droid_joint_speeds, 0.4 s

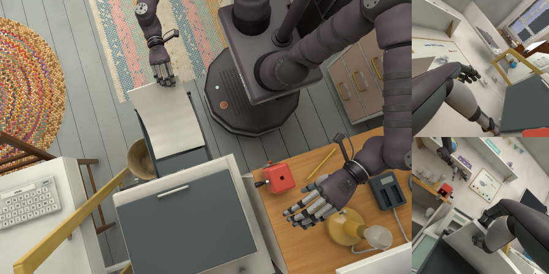R joints 58 75 77 119 4 28 -96, 473 56 184, 3 82 -57, 4 57 82, 6, tips 15 29 139, 21 51 140, 4 50 139, -12 45 134, -27 49 120. L joints 49 -30 -28 112 71 56 -102, 256 593 449, 67 21 -71, -67 -21 -71, 114, tips 15 25 137, 21 -109 141, 4 -109 140, -13 -110 136, -28 -111 118. Torso joints 404. Camera 470 458 1201, -5 -15 -99, -94 33 0

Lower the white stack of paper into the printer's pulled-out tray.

[-0.18, 0.24, -0.20, -0.08, -0.13, -0.15, -0.13, 1.00, 0.005, 0.002, -0.002, 0.000, 0.000, 0.000, 0.000, 0.000, 0.000, 0.000, 0.000, 0.000, 0.000, 0.000, 0.000, 0.00, 0.00, 0.00, 0.00, 0.00, 0.00, 0.00, 0.00, 0.000, 0.000, 0.000, 0.000, 0.000, 0.000, 0.000, 0.000, 0.000, 0.000, 0.000, 0.000, 0.000, 0.000, 0.000, 0.000]
